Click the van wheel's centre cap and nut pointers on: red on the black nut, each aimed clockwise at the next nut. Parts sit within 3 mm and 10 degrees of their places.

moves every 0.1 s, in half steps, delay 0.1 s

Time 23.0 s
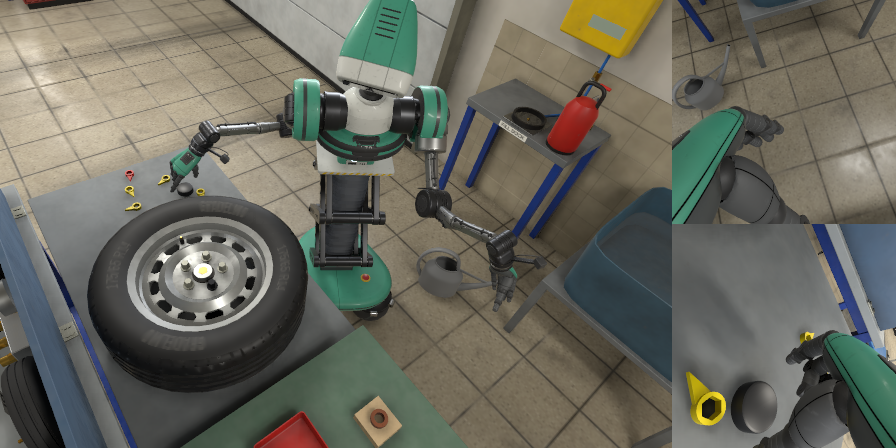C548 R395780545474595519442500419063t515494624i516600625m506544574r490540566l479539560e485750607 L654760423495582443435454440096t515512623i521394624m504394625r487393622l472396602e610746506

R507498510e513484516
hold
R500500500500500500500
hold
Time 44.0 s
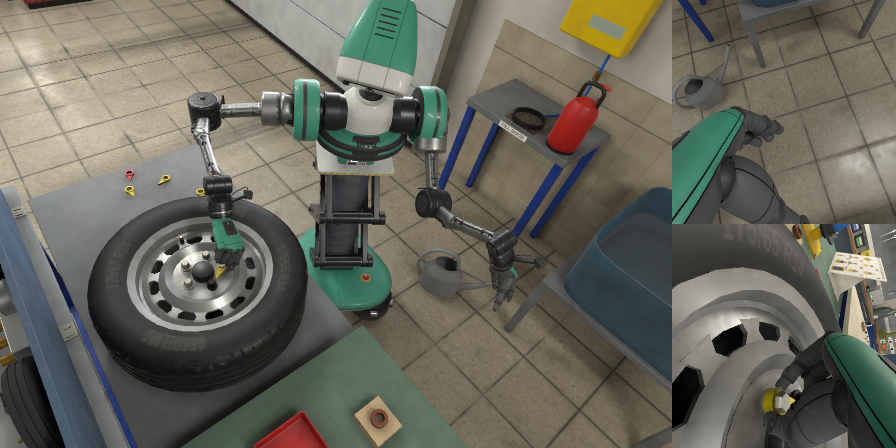C548 R451747432470590470569498427015t515524624i516563626m507545562r490544556l478542551e422701543 L654760423495582443435454440096t515512623i521394624m504394625r487393622l472396602e610746506

R497470503t500499499i500502499
R487454515t500496500i500506500m500500502r500499501l500499501
R474444531501504499500t500492500i499512500r500500503
R456442549504514496500t500488501i499516501m500498507r500499504l500499504e497528540
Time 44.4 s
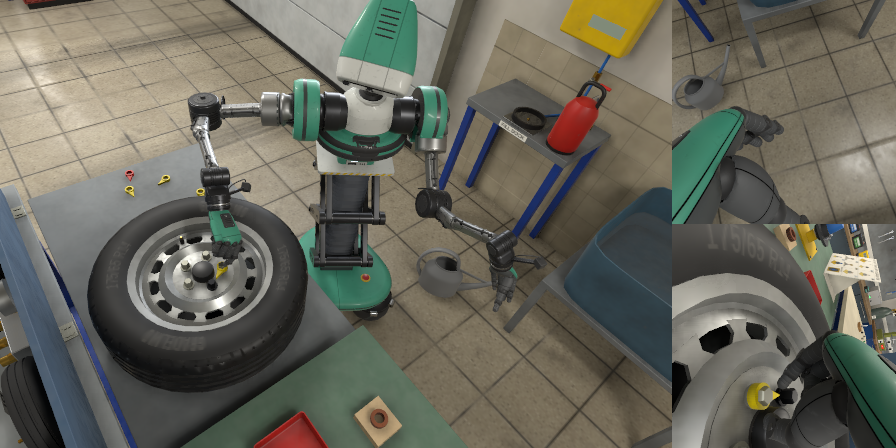C548 R449739434470590469568498427019t515521624i516567625m507545563r490543557l478542551e422702544 L654760423495582443435454440096t515512623i521394624m504394625r487393622l472396602e610746506

R442448563509526492500t501487500i500516500m500498508r500496505l501497505e501534541
R433460572510532490500m500499507r500498506l501498506e504542544
R430470574509534489500t500496500m500501505r500500504e507544547
R429480576510536487500r500501503l500501503
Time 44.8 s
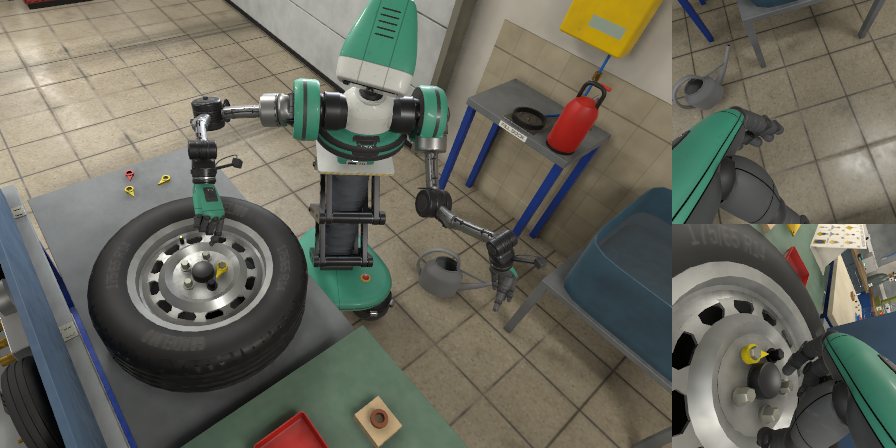C548 R435729450471594480551498414041t515508624i515585625m507543572r490541564l478539558e422713556 L654760423495582443435454440096t515512623i521394624m504394625r487393622l472396602e610746506

R430484572509536486500r500500502l501500502
R432488570509536486500
R434492570507536487500r500499501
R436494569506536486500
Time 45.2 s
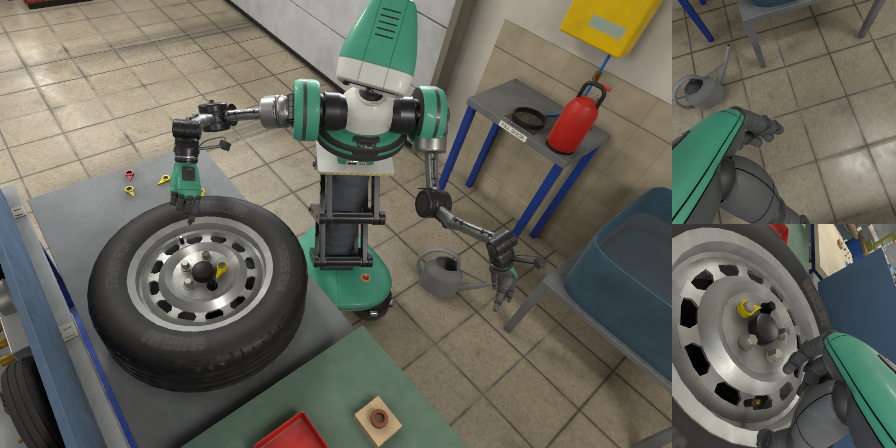C548 R422726463477597491530498405042t515508624i515586625m507544574r490541566l479539560e424719562 L654760423495582443435454440096t515512623i521394624m504394625r487393622l472396602e610746506

R436494566506536486500
R437496565504536484500
R439500566503536486500e513516530
R439502566502536487500
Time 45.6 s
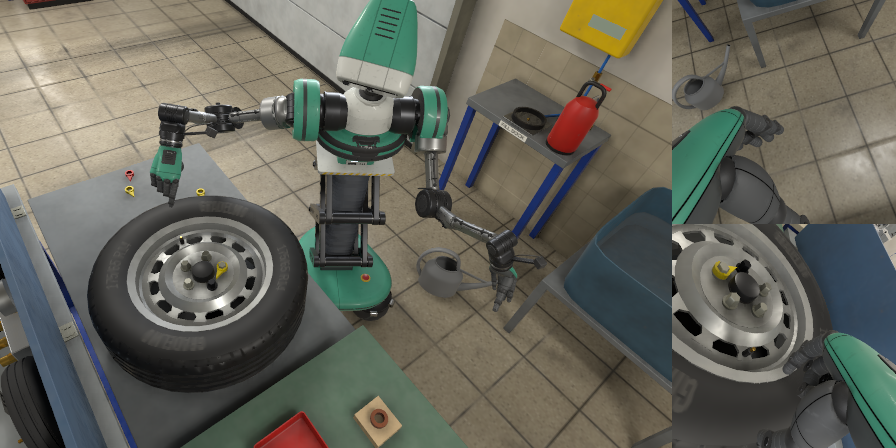C548 R409725477487599498504498400042t515508624i515586625m507544574r490540566l479539560e427725568 L654760423495582443435454440096t515512623i521394624m504394625r487393622l472396602e610746506

R440504565500536486500
R442508563500536486500
R442512563500536486500
R443514562497536486500
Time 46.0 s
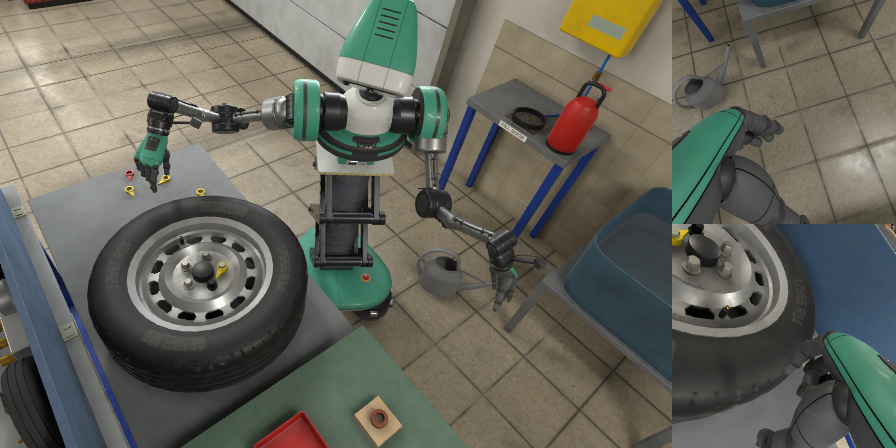C548 R396727491497600500477499403042t515508624i515586625m507544574r490540566l479539560e430729574 L654760423495582443435454440096t515512623i521394624m504394625r487393622l472396602e610746506

R443518562496536487500
R444522560494534489500
R446526562494534489500e518514524
R446530562494536489500
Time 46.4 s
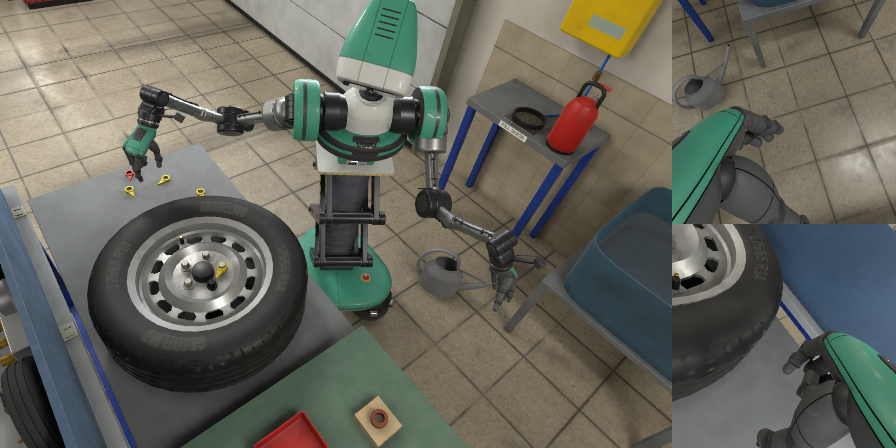C548 R384731504507600495453499412042t515508624i515586625m507544574r490540566l479539560e434733578 L654760423495582443435454440096t515512623i521394624m504394625r487393622l472396602e610746506

R447532560493536487500
R447538560492536489500
R449542559490534490500
R449546559492534491500
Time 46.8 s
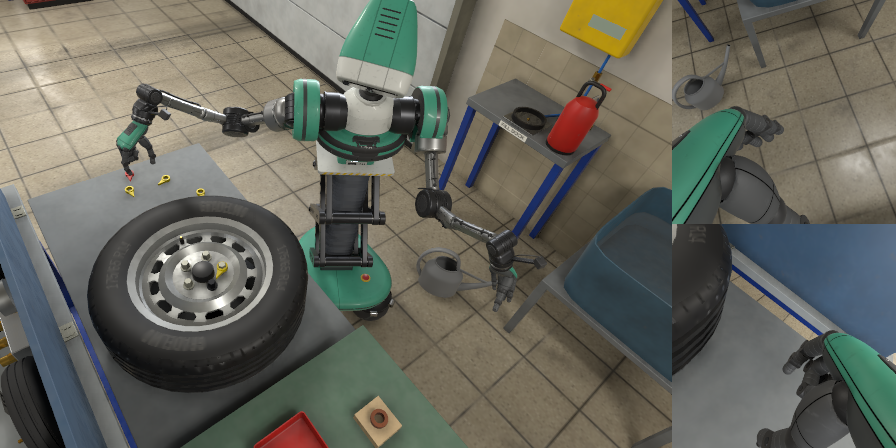C548 R373739516514598487431500428042t515508624i515586625m507544574r490540566l479539560e438737582 L654760423495582443435454440096t515512623i521394624m504394625r487393622l472396602e610746506

R450548560490536493500
R450554560489536491500
R450558560487534493500
R450564560489534494500
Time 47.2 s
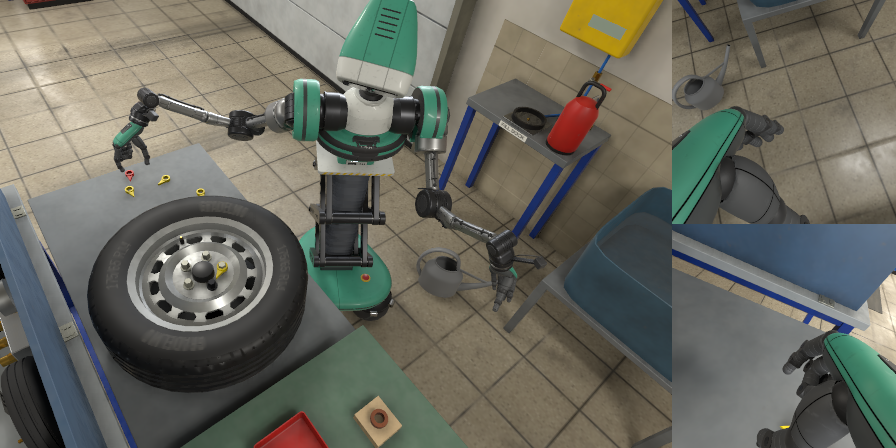C548 R362750528516595475415500448042t515508624i515586625m507544574r490540566l479539560e442741584 L654760423495582443435454440096t515512623i521394624m504394625r487393622l472396602e610746506

R453570560489536494500
R454576556487536496500
R457582553487534498500
R464584546490528499500
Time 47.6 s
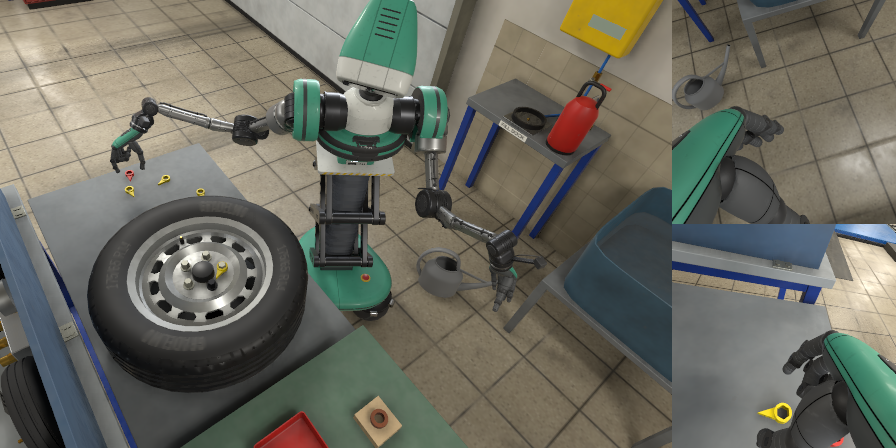C548 R351765540512592462404501471042t515508624i515586625m507544574r490540566l479539560e446746584 L654760423495582443435454440096t515512623i521394624m504394625r487393622l472396602e610746506

R471582537493522499500
R481570521496514501500
R490554510
R497528503
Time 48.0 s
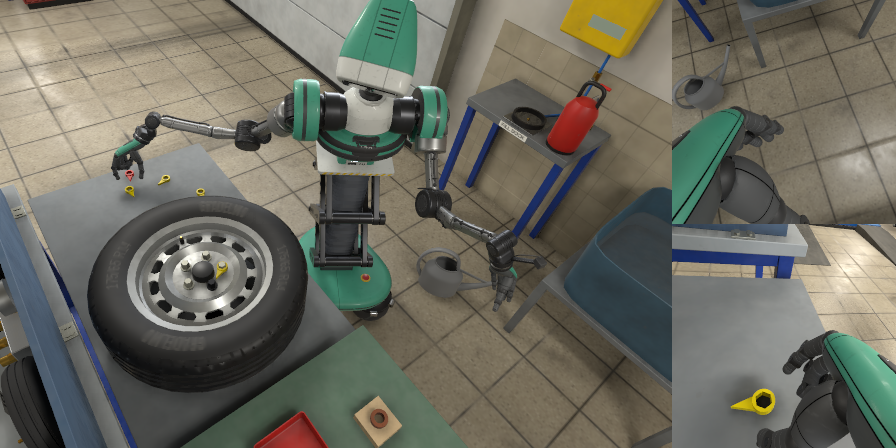C548 R345782547507590456401500485042t515508624i515586625m507544574r490540566l479539560e449750581 L654760423495582443435454440096t515512623i521394624m504394625r487393622l472396602e610746506

R500508500
hold
hold
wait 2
R494514486500498500500t501505500i500493500
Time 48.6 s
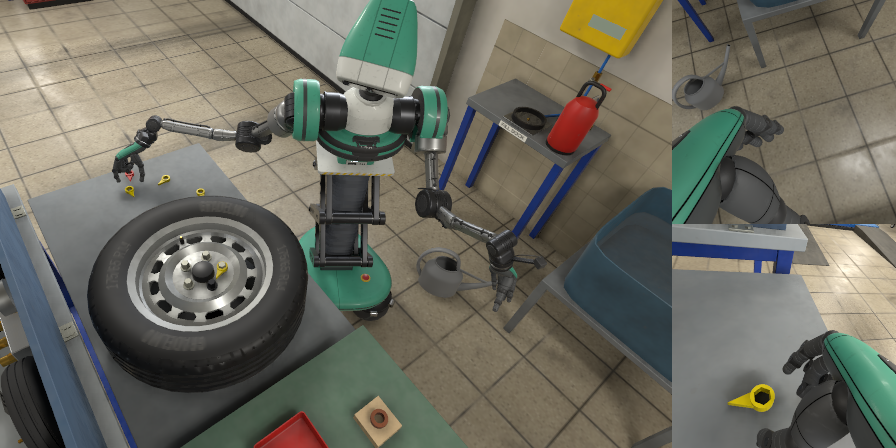C548 R345784547507590457401500485042t515508624i515586625m507544574r490540566l479539560e449751581 L654760423495582443435454440096t515512623i521394624m504394625r487393622l472396602e610746506

R492528472t501511500i500488500
R493532476t500511500i500487500
R497526491t500510500i500488500
R500514500500500500500t500509500i500489500
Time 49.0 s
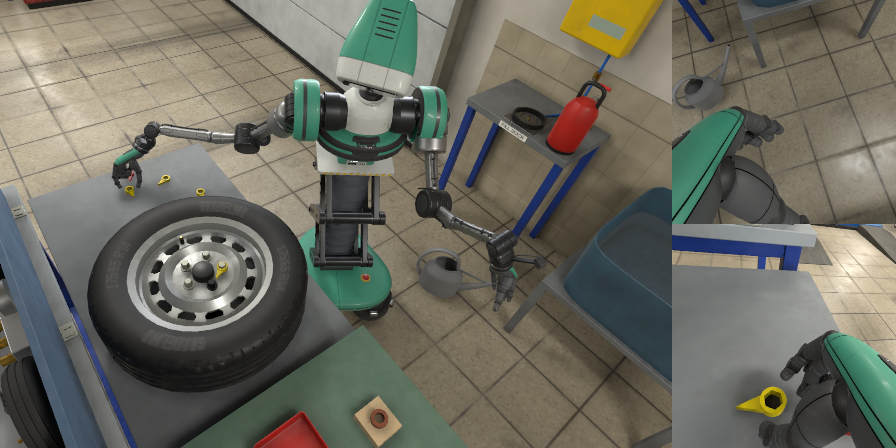C548 R344788543507590457401500484028t515517624i515575625m507544574r490540566l479539560e448751578 L654760423495582443435454440096t515512623i521394624m504394625r487393622l472396602e610746506

R501506501t500509500i500489500
Rt500510500i501490500
Ri500498500
Rt500514496i502486495m500500499r500500499l500500499
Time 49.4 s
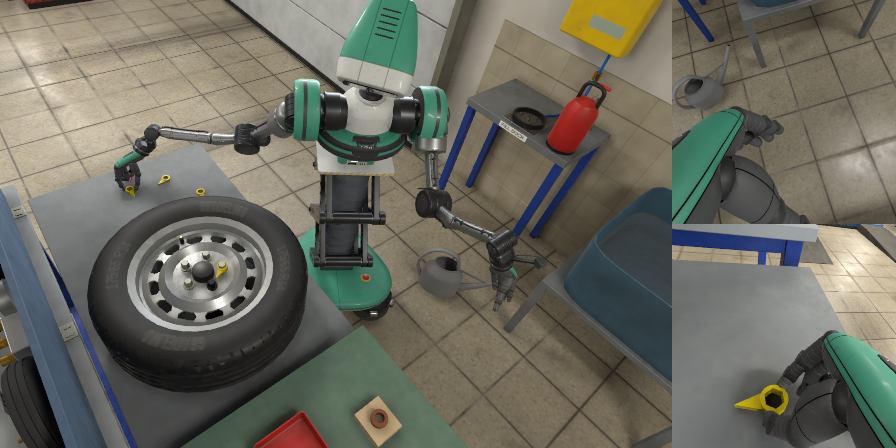C548 R344790543507590457401500484014t516525625i515564626m507544574r490540566l479539560e448751578 L654760423495582443435454440096t515512623i521394624m504394625r487393622l472396602e610746506

Rt502528489i505472487m500500497r500500497l500500497
Rt503533486i507466483
Rt502526490i505474489m500500497r500500497l501500497
R500498500t501518494i503482493m500500497r500500497l501501497
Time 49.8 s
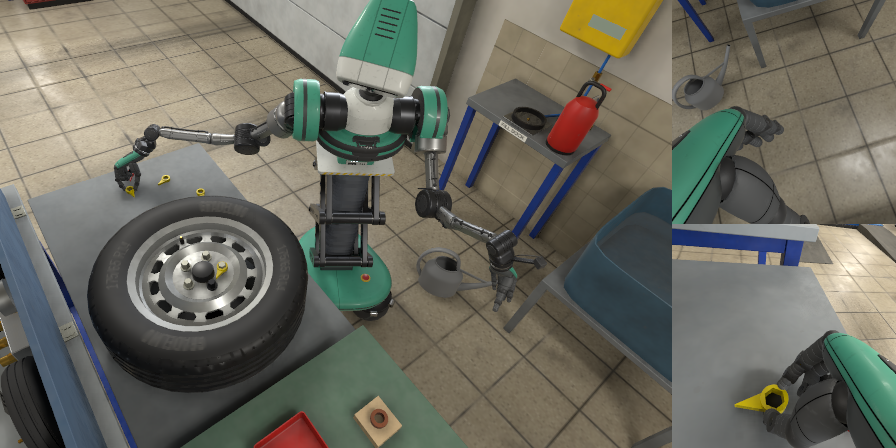C548 R344790543507590457401500484011t516527624i515562625m507544572r490540564l479539557e448751578 L654760423495582443435454440096t515512623i521394624m504394625r487393622l472396602e610746506

R503480497t501517495i503483494m500500497
R504456493m500500497r500500497l500500498
R513432485500498500500m500500497r500501497l500500498
R521416473500496500500
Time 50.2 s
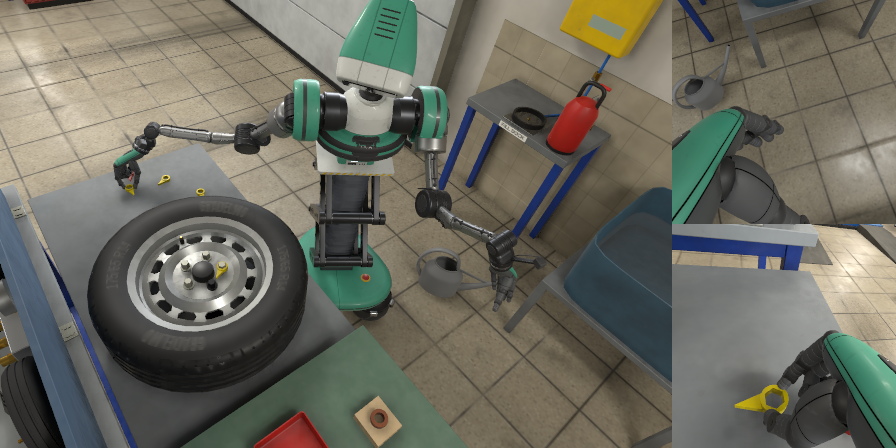C548 R345786542507590457401500484012t516526624i515562625m507544568r490540560l479540555e448751578 L654760423495582443435454440096t515512623i521394624m504394625r487393622l472396602e610746506

R530410465500496500500t501520494i503481493m500500497r500501498l500501498
R536410456499494499500t502524492i504477490m500500497r500501498
R541412448499494499500t502528490i505474488
R543414444500492500500t503532488i506470486m500501498r500501499l500501499
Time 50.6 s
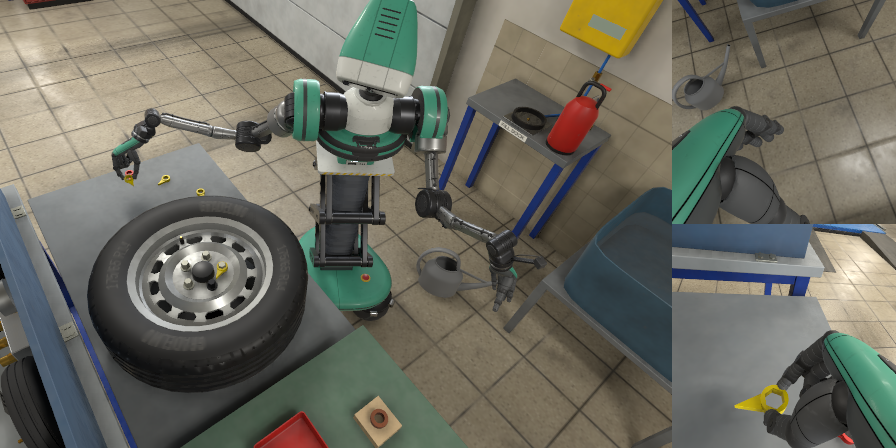C548 R351768535508590457402500481012t516526624i515562625m507544565r490541557l479540552e449750581 L654760423495582443435454440096t515512623i521394624m504394625r487393622l472396602e610746506

R546418441500492500500t504535485i507468483r499501499e489486503
R549420438499492499500t504539482i507464480l500501499
R551424435499492499500r500501499
R553430431499492499500t504538483
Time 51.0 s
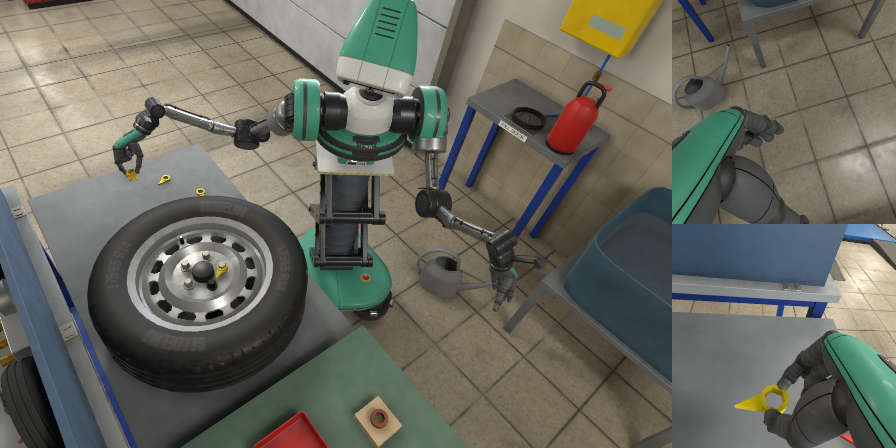C548 R361750523510590457403499476012t516527624i515562625m507545563r490542556l478541551e447748581 L654760423495582443435454440096t515512623i521394624m504394625r487393622l472396602e610746506

R554434430500492500500i507464480
R556438428500492500500
R559444425500492497500
R561452423500492497500
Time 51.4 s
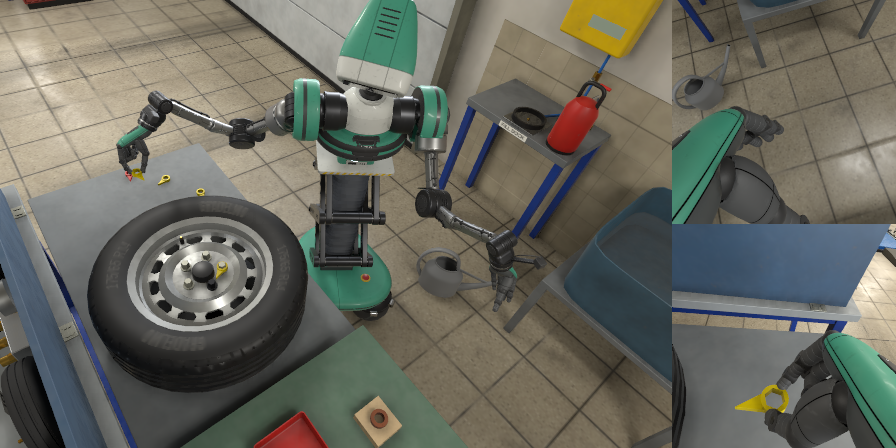C548 R373736508512590458404499471012t515527624i516562625m507545563r490543556l478542551e442746577 L654760423495582443435454440096t515512623i521394624m504394625r487393622l472396602e610746506

R566460421500490500500
R570468420500490500500e478482480
R571478418500492500500e479482481
R571488418500492500500e480484477
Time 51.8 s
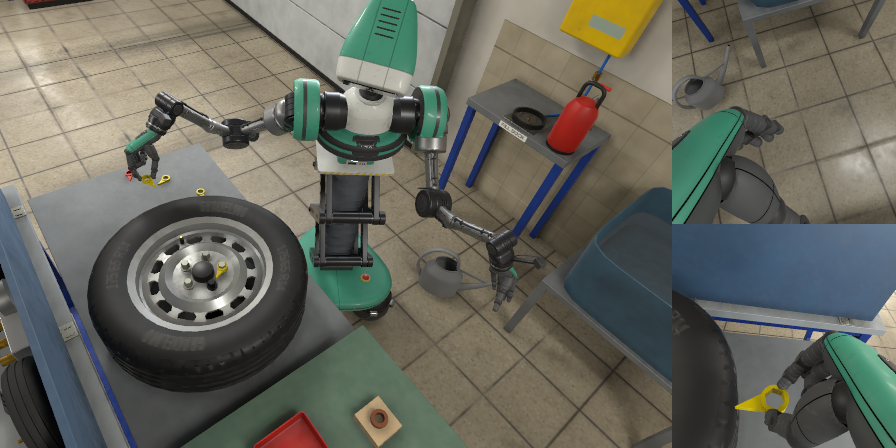C548 R387727491515590459406500465012t515527624i515562625m507545563r490543556l478542551e437742572 L654760423495582443435454440096t515512623i521394624m504394625r487393622l472396602e610746506

R574496419499492499500e482484476
R576502420499492499500
R578506423499494499500
R581510428500494500500
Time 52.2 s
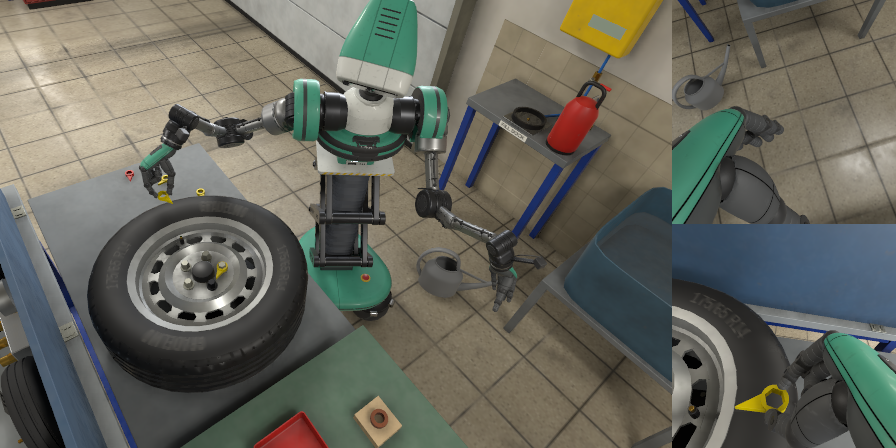C548 R406726472517590460408500460012t515527624i515562625m507545563r490543556l478542551e432737565 L654760423495582443435454440096t515512623i521394624m504394625r487393622l472396602e610746506

R583516430499494501500t506538483
R583522433497494500500
R577528438499494499500e482470476
R567534445
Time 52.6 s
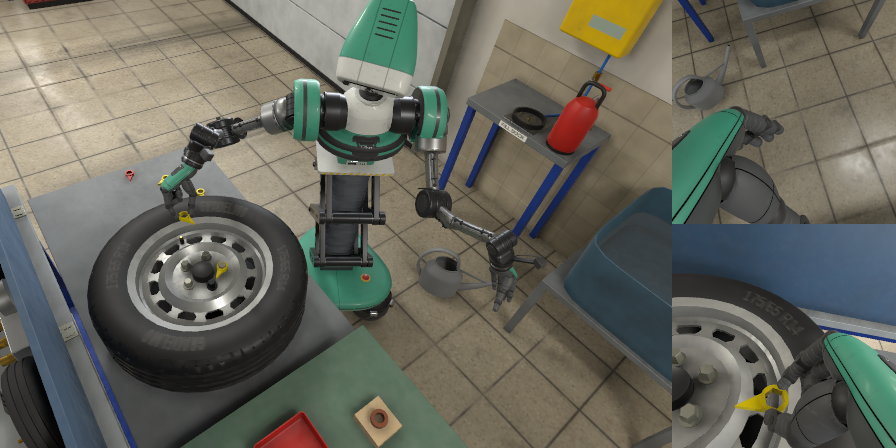C548 R422730459518590461410499457012t516527624i515562625m507545563r490543556l478542551e430734561 L654760423495582443435454440096t515512623i521394624m504394625r487393622l472396602e610746506

R550536457
R531532469499498499500
R514520486
Rt504535485i507467483
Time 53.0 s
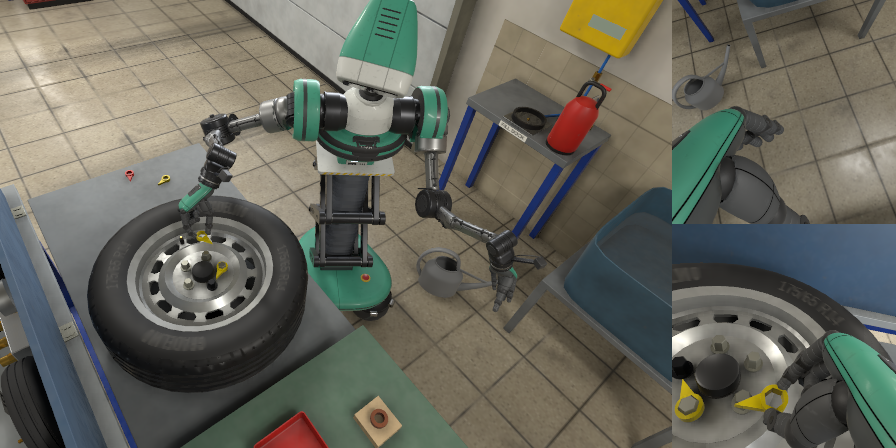C548 R433737450519590461411500455012t516527624i515562625m507545563r490543556l478542551e427728556 L654760423495582443435454440096t515512623i521394624m504394625r487393622l472396602e610746506

Rt503528490i505474488m499500499r499501499
Rt502520494i503481493l500501499
R500500497t502517495i503484494
R504504484
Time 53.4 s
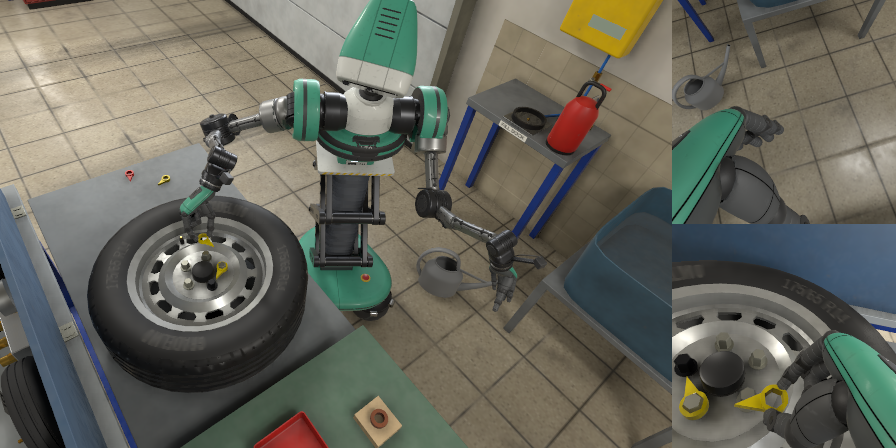C548 R433738449520590461411500455012t516526624i515562625m506545562r490543555l478542550e427728556 L654760423495582443435454440096t515512623i521394624m504394625r487393622l472396602e610746506

R509506472499500501500m500500501l500499501
R512508469
R510510473
R507512482500498500500
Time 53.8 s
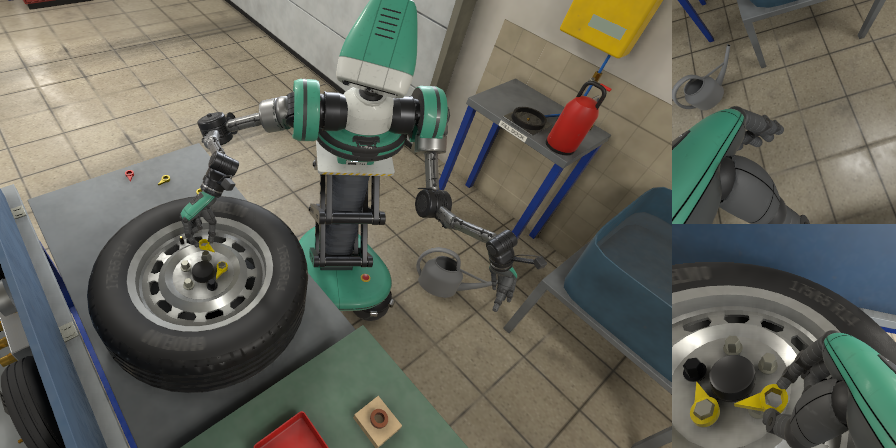C548 R435739444519590461411499455012t517526624i516563625m506545562r489543555l477542551e425725553 L654760423495582443435454440096t515512623i521394624m504394625r487393622l472396602e610746506

R504510490
R501510496
R500510500
R500512500
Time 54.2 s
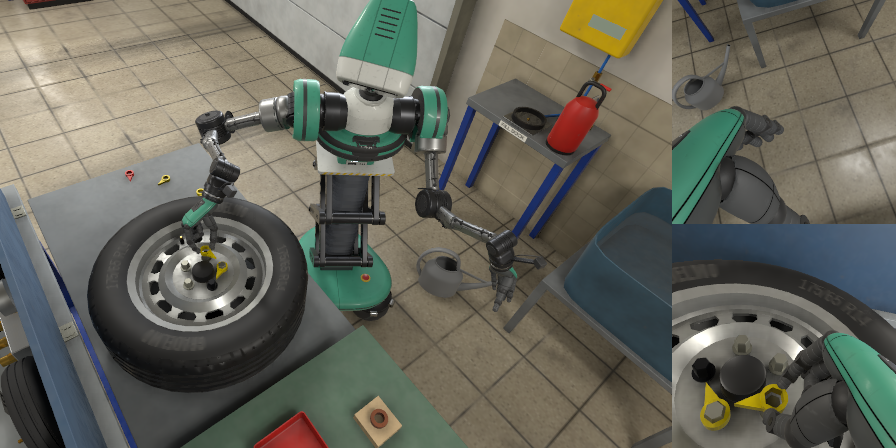C548 R436742442519590461411499454012t517526624i516563625m506545562r489543555l477542551e425723551 L654760423495582443435454440096t515512623i521394624m504394625r487393622l472396602e610746506

R500514500
R500518500
R500520500
R500516500
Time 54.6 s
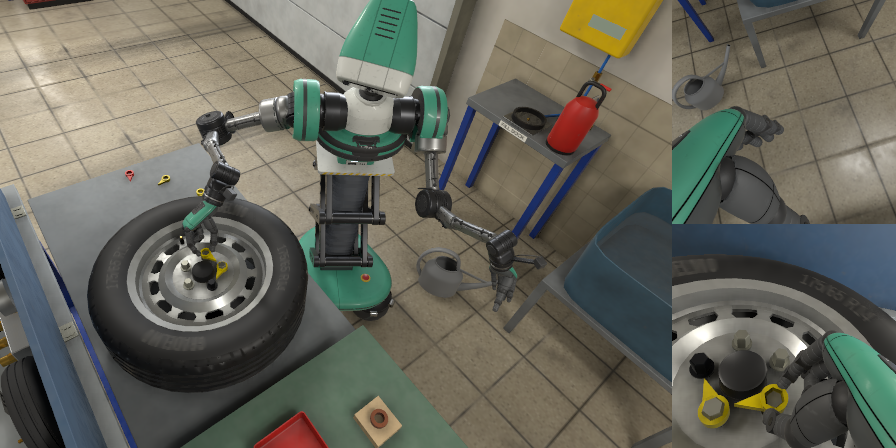C548 R436745442519590461411499454012t517526624i516563625m506545562r489543555l477542551e425724552 L654760423495582443435454440096t515512623i521394624m504394625r487393622l472396602e610746506

R500510500e499498507
R500506500
Rt501519495i503481493r500500501l501500500
Rt501523493i504477491
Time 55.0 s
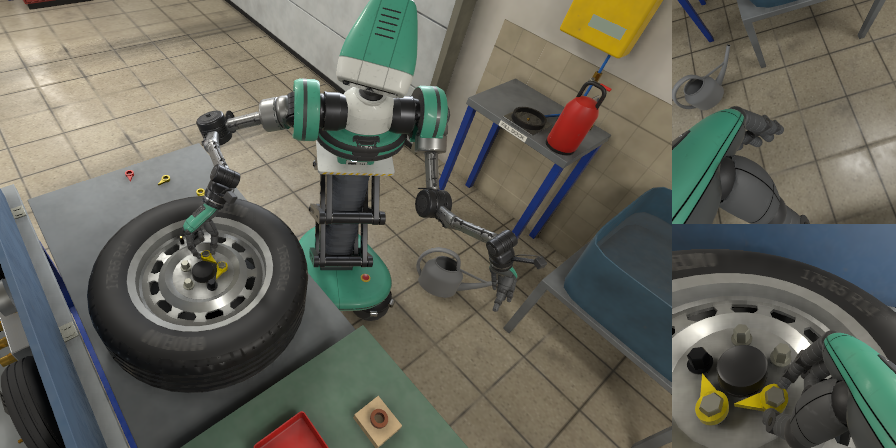C548 R436747442519590460411499454012t517526624i516563625m506545562r489543555l477542551e425724553 L654760423495582443435454440096t515512623i521394624m504394625r487393622l472396602e610746506

Rt501527490i504473488
R501504499t502533487i504468484
R501514499t503536485i503465481
R500524500500500500500t504537483i505463479
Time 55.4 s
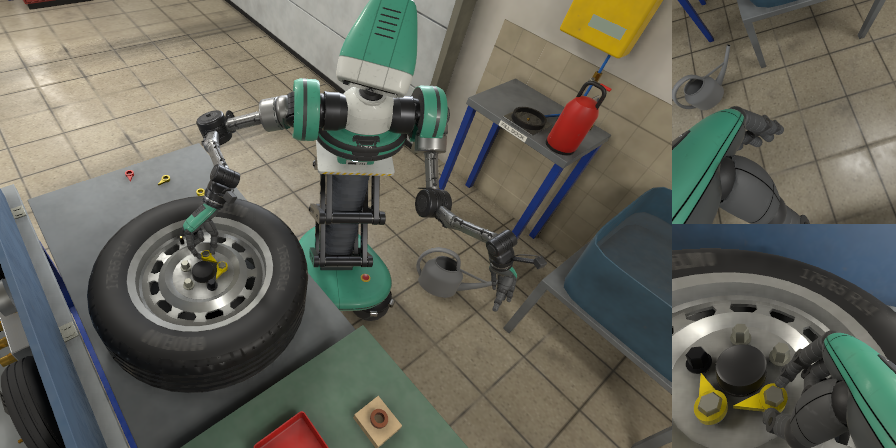C548 R436747442519590460411499454012t516527624i518562625m506545563r490543556l478542551e425724553 L654760423495582443435454440096t515512623i521394624m504394625r487393622l472396602e610746506

R500534500i507464480
R500540500
R500540500
R500536500
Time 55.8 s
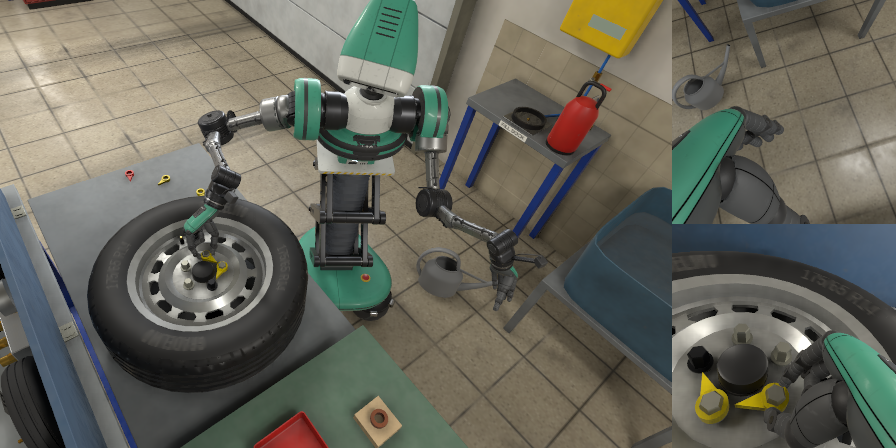C548 R436748442519589458411497454011t517528623i516562625m506545563r490543556l478542551e426725554 L654760424495582443435454440096t515512623i521394624m504394625r487393622l472396602e610746506

R499522499
R499508499
R499500499
R500494500
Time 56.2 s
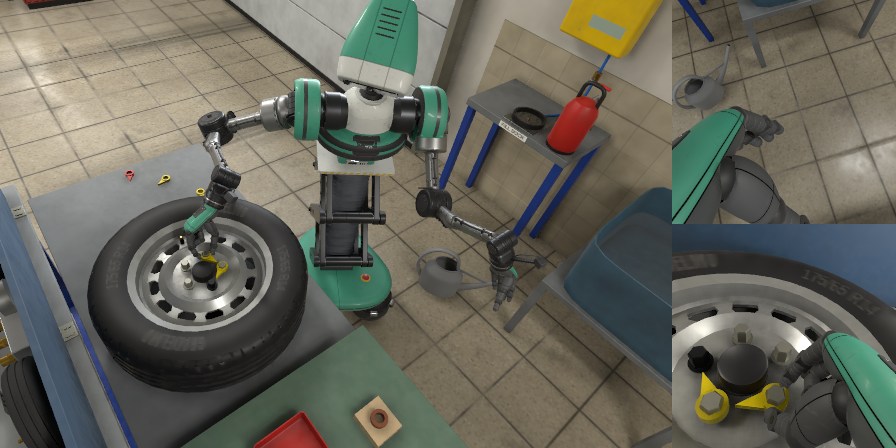C548 R436748442519589460411498454011t516528623i515563625m506545563r490543556l478542551e425725553 L654760423495582443435454440096t515512623i521394624m504394625r487393622l472396602e610746506

R499494501
hold
hold
Rt502520494i503480493
R499498501t500499500i500499500
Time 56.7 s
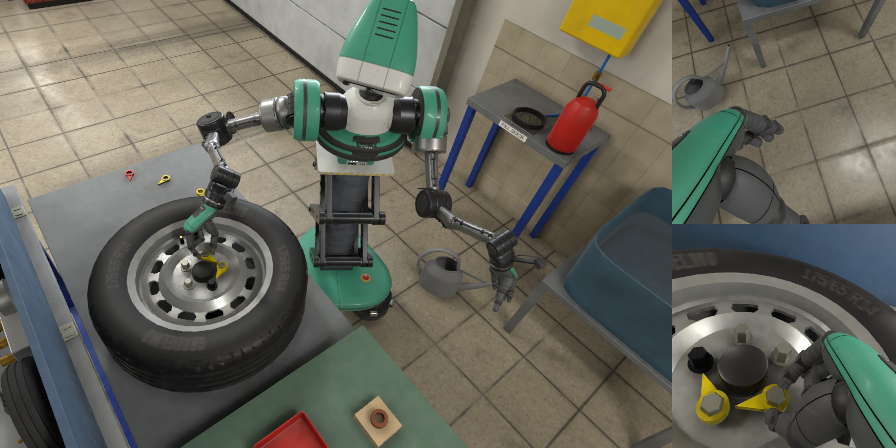C548 R436747441520590461411499454011t515527623i515562625m506545563r490543556l478542551e425725553 L654760423495582443435454440096t515512623i521394624m504394625r487393622l472396602e610746506

R499496501i500501500
R500494503t500499500i500501500
R501482501t500499500i500502500
R500470503t500499500i500502500
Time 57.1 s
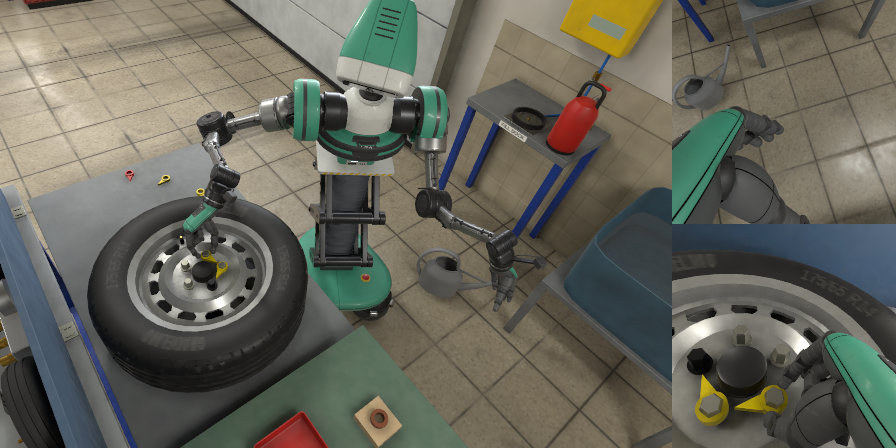C548 R436746442519590460411499454016t515524624i515565625m506545563r490543556l478542551e425724553 L654760423495582443435454440096t515512623i521394624m504394625r487393622l472396602e610746506

R490454515500502500500t500493500i500509500m500499504r500498503l501499503
R480444531500504500500t500489500i500514500r500499503l500499503e503506511
R461442549500512500500t500485500i500518500m500498508r500498506l501498506
R447448563501520499500t500489501i500512500m500499507r500499504l500499504
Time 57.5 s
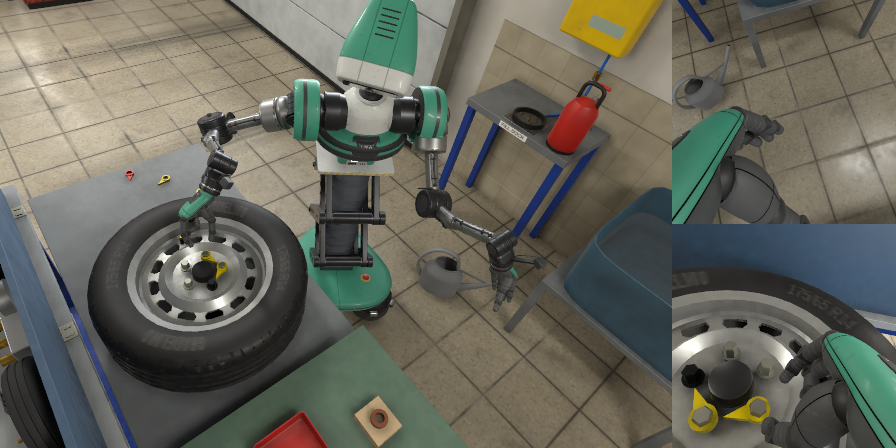C548 R433736446518590460410499456029t515516624i515576625m506544566r490542559l478541554e425725553 L654760423495582443435454440096t515512623i521394624m504394625r487393622l472396602e610746506

R434458570503524500500m500500506r500500504l500500503
R426470570501526501500i500502500r500500502l500500502
R420480570501528501500m500500502r500500502
R417484570503528500500m500500501r500500502e511516526
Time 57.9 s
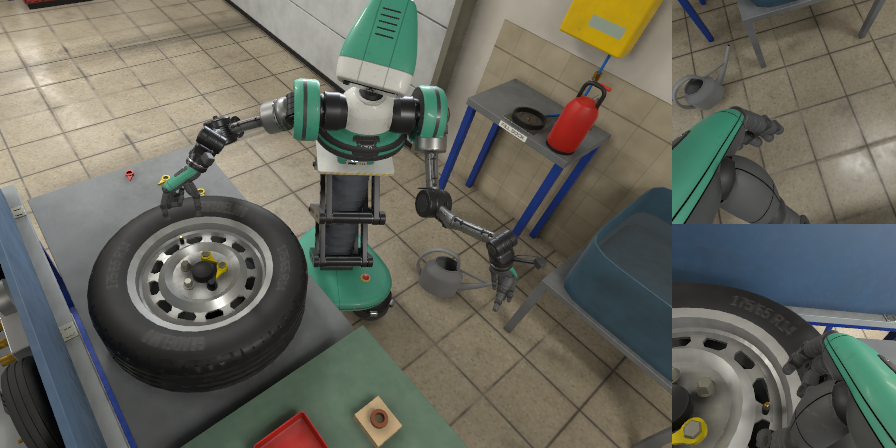C548 R418728460511590457404499473042t515507625i515585625m506544573r490541564l478540558e428731559 L654760423495582443435454440096t515512623i521394624m504394625r487393622l472396602e610746506

R416490569503530500500r500500502l501500501e508510526
R415494567503532500500r500499501
R417496567501532501500r500499501
R419498572501532501500
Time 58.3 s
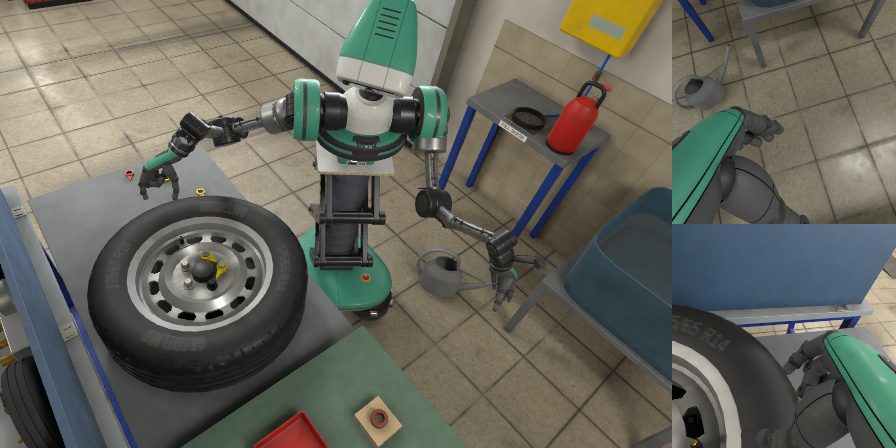C548 R397725476501590457400499497042t515507625i515586625m506543574r490540566l479539559e431736565 L654760423495582443435454440096t515512623i521394624m504394625r487393622l472396602e610746506

R423504576503534500500
R429510579503536500500e510508524
R436518583501536501500e515512530
R443524587501536501500e520516531
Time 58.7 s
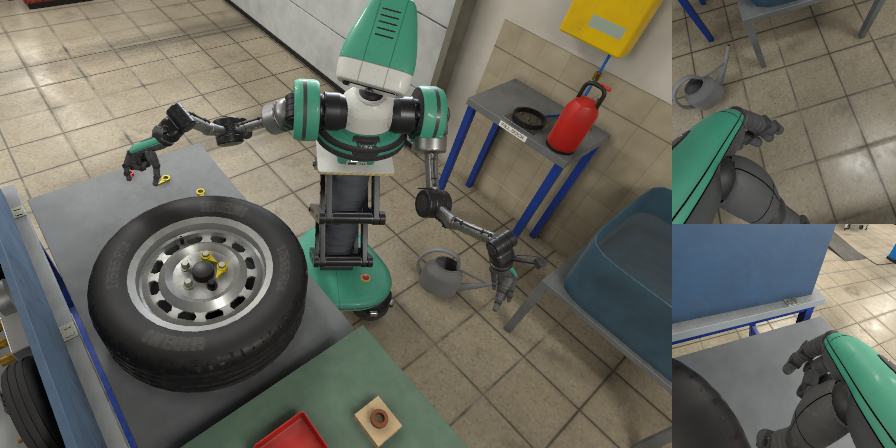C548 R383727491491590458402499519042t515507625i515586625m506543574r490540566l479539559e433737568 L654760423495582443435454440096t515512623i521394624m504394625r487393622l472396602e610746506

R455532592500538500500e525522534
R468540593501538499500e531526537
R482546593503536500500e538528538
R491550593503534500500e544528541
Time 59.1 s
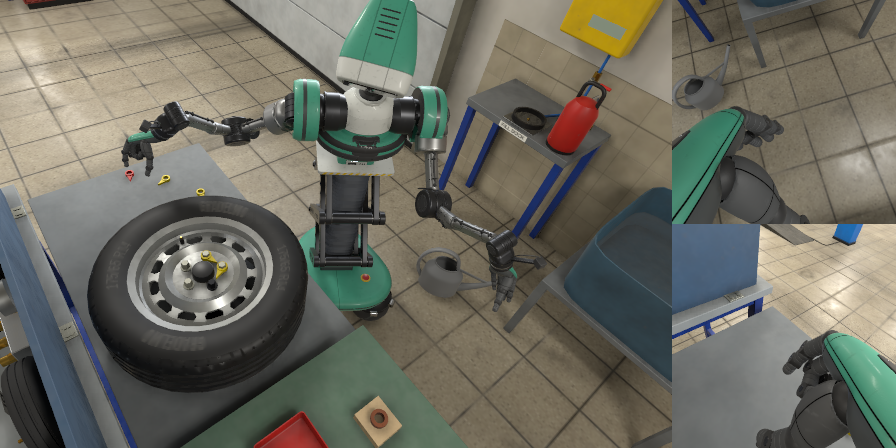C548 R373734510481591462411500545042t515507625i515586625m506543574r490540566l479539559e438742575 L654760423495582443435454440096t515512623i521394624m504394625r487393622l472396602e610746506

R501554592501534499500e551530543
R508556591501532499500e555530541
R514558588503530500500e559528540
R518562586503530500500e563528539
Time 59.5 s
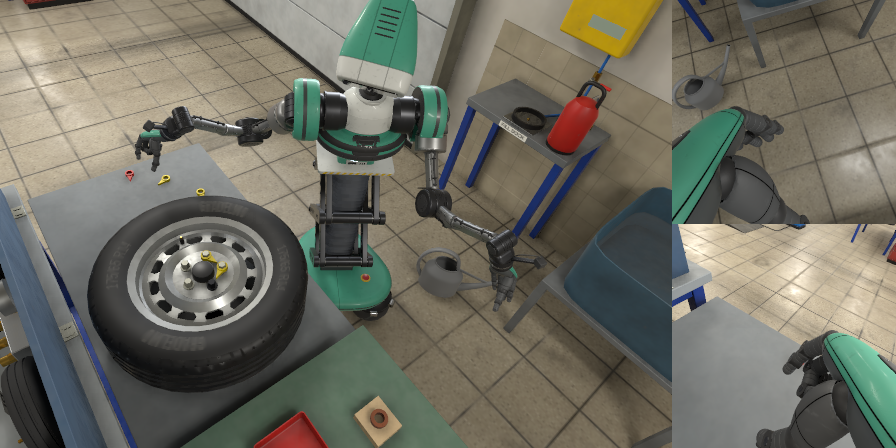C548 R373746530473591468424500565042t515507625i515586625m506543574r490540566l479539559e449748584 L654760423495582443435454440096t515512623i521394624m504394625r487393622l472396602e610746506

R518566584501528499500e565524534
R516568579500526500500e565522529
R514574576500526500500e563518525
R511578571501526499500e559516517
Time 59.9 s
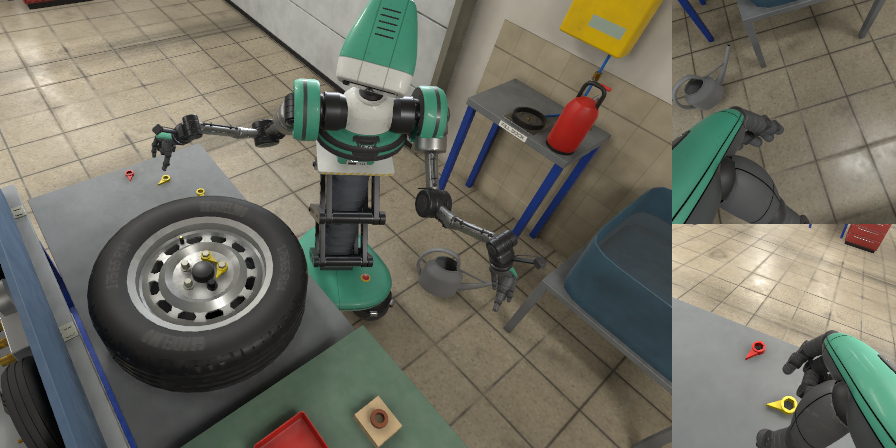C548 R376760548467591475439500579042t515507625i515586625m506543574r490540566l479539559e463754592 L654760423495582443435454440096t515512623i521394624m504394625r487393622l472396602e610746506

R507580558501522499500e549514507
R504580544501518499500e540514503
R501570527500510500500e530510502
R500552514500504500500
